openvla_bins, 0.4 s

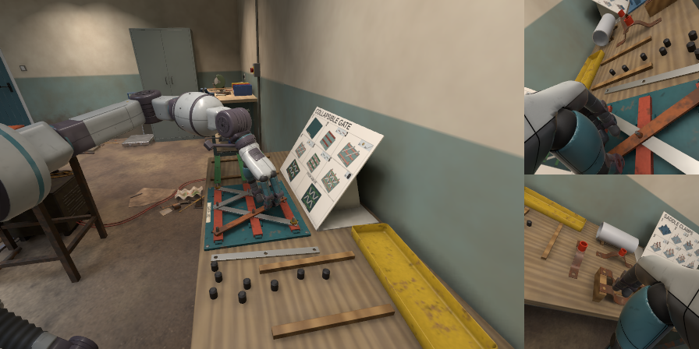R -184 206 163, 2 90 43, 99 5 -16, 119, tips 21 -14 152, 30 130 154, 6 130 155. L 7 77 708, 16 87 46, -64 -27 72, 27, tips 21 -35 153, 34 -82 155, 9 -82 155. Camera 424, -2 -90 -43

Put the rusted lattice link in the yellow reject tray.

128 128 128 128 128 128 255 128 128 128 128 128 128 128 128 128 127 142 134 128 126 127 35 128 125 128 128 133 128 128 133 128
